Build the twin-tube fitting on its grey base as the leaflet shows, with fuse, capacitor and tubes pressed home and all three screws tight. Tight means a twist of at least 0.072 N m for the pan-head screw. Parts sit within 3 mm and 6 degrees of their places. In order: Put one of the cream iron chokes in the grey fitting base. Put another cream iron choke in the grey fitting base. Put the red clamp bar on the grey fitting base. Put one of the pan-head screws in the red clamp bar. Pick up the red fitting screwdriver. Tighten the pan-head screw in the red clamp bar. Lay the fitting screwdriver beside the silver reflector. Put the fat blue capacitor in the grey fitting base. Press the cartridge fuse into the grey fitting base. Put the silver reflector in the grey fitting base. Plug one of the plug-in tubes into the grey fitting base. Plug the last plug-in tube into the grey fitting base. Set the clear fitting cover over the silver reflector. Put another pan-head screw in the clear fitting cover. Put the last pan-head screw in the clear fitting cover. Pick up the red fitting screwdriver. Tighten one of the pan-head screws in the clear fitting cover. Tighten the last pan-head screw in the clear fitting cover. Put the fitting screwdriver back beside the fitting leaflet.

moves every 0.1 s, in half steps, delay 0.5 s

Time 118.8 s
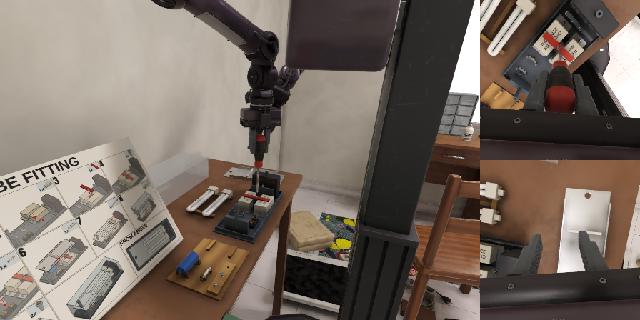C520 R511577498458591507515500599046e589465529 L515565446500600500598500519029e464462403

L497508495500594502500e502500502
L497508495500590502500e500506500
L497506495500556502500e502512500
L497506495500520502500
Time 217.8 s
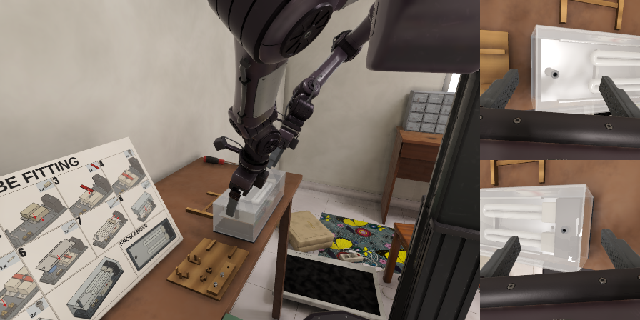C520 R528584470457588482525531592104e604484532 L501586411481591536542474587104e508484319

R560490566518494500500 L495506464497468487500
R548492553516494499500 L495508464497466487500
R528496530 L495506464497466487500
R509498508 L495508464497468487500
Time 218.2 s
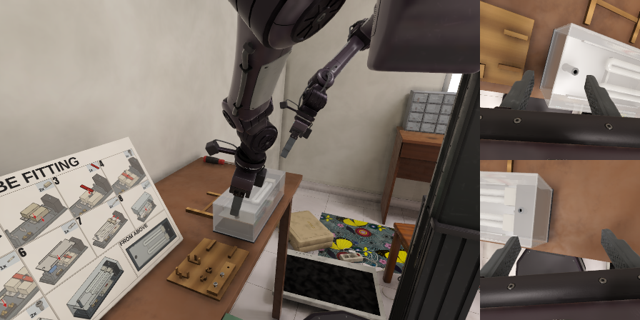C520 R542579487457590494520515597104e620474535 L499585404483594530518473595064e509482316

L495510466496468489500
L493508466496466489500
L495506464494466489500
L497506465494468491500
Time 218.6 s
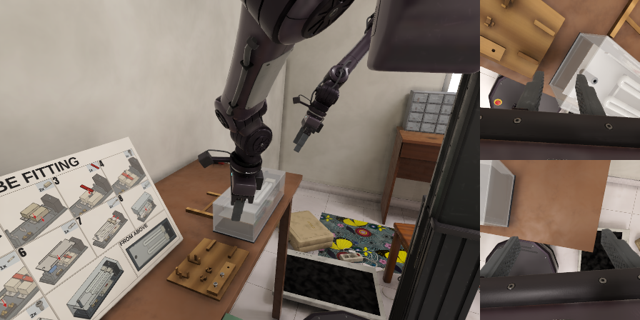C520 R556577503458591506515500599104e635465533 L498587395487596523487475596027e511481313

L495508464493468492500
L495508464494466491500
L497508467496466491500
L495508466495466493500
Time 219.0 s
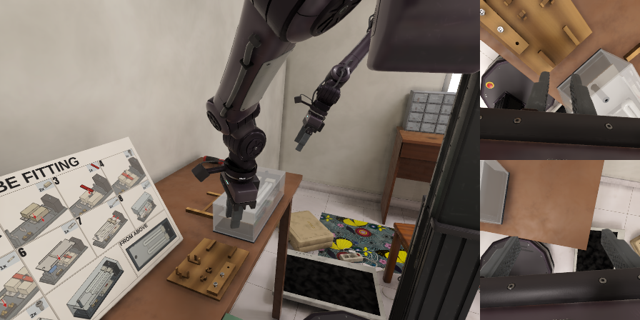C520 R556577503458591506515500599104e635465533 L496589388491598518460480590026e512481311

L495508464493466492500
L495510464491466494500
L497510467491466494500
L496512469493466494500e495500505
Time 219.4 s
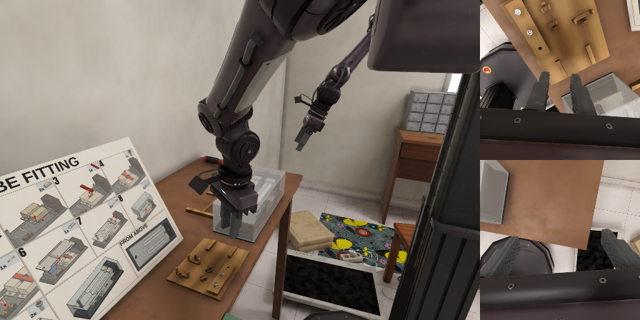C520 R556577503458591506515500599104e635465533 L495591380494599511437488577026e513481310

L496520471495470495500
L495524474495476497500
L501516484
hold
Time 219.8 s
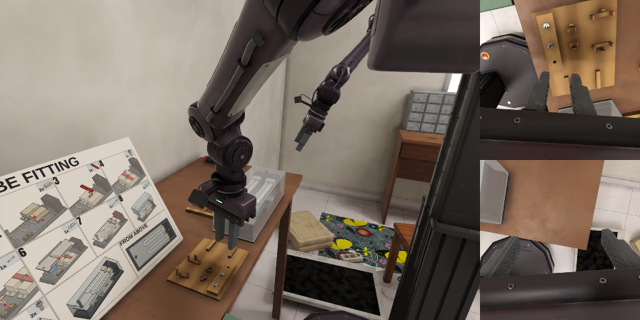C520 R556577503458591506515500599104e635465533 L494593372497600504419495558026e514481310

L501500496500500500500
hold
hold
L502498500
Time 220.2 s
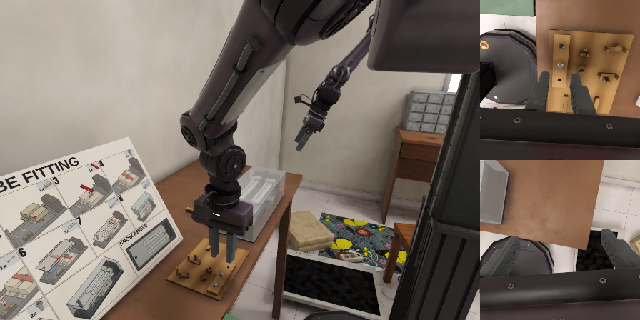C520 R556577503458591506515500599104e635465533 L492598367500600500408500540026e513482311

hold
R502500498
hold
hold
